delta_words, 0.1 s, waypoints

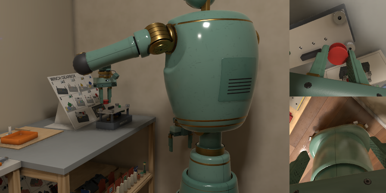R 190 519 1569, 0 100 0, 88 0 47, 110. L -203 260 1543, -1 100 1, -83 0 -55, 32. Base. Camera 1202, 0 15 99, 100 0 0

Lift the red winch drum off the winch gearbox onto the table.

R up 1 tipaway 0 L left 44 up 13 near 69 tipnear 1 cw 24 close 32 B500500499
